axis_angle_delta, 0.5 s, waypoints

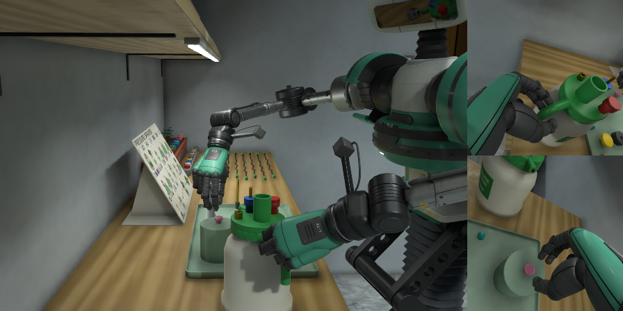R 486 -150 145, 0 -1 -100, 49 87 -1, 29, tips 15 25 124, 24 68 126, 6 69 126, -10 40 66, -21 39 60. L 412 193 180, -6 -81 -58, -99 -4 17, 21, tips 15 -29 124, 24 -65 125, 6 -65 125, -10 -41 66, -22 -40 59. Base. Camera 622 859 474, -17 -96 -20, -98 17 1

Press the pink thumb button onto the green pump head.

right position: -0.4 0.3 -1.4; rotation: 0.97 0.23 0.00 0.5; gripper: 2.9; thumb: 0.0 0.0 0.0; middle: 0.0 -0.1 0.0; ring: 0.0 0.0 0.0; little: 0.0 0.0 0.0
left position: 0.0 0.1 0.0; gripper: 2.1; thumb: 0.0 0.1 -0.1; index: 0.0 0.0 0.0; middle: 0.0 0.0 0.0; ring: 0.0 0.0 -0.1; little: 0.0 0.0 0.0
base: 0.0 0.0 0.0
